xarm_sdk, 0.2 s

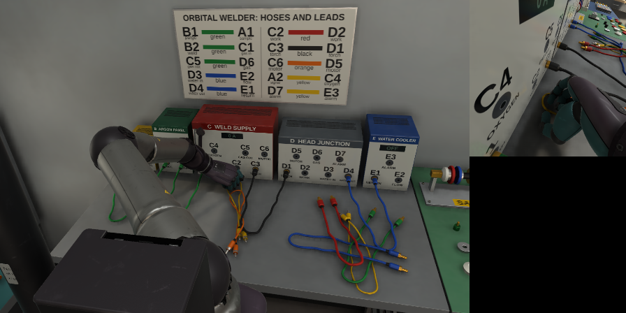R 710 95 3, 41 0 -91, 1 -100 0, 7, tips 18 31 107, 18 63 108, 7 44 75, -10 40 66, -22 39 59. Base. Camera -317 -161 761, 83 19 -53, 19 -98 -5
arm.set_servo_cartesian([710.4, 94.6, 3.0, 179.8, -24.1, 0.7])
arm.set_gripper_position(60)
arm.move_thumb(17.8, 31.4, 106.5)
arm.move_index(18.0, 62.5, 107.9)
arm.move_middle(6.7, 43.7, 74.7)
arm.move_ring(-9.7, 40.3, 66.1)
arm.move_little(-21.7, 39.1, 59.3)
base.move(0.0, 0.0, 0.0)

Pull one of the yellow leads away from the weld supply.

arm.set_servo_cartesian([711.2, 93.8, -5.4, 180.0, -24.3, 0.6])
arm.set_gripper_position(63)
arm.move_thumb(18.0, 31.5, 106.5)
arm.move_index(18.0, 62.4, 107.9)
arm.move_middle(6.7, 43.8, 74.8)
arm.move_ring(-9.8, 40.5, 65.3)
arm.move_little(-21.4, 39.2, 58.5)
base.move(0.1, -0.1, 0.0)
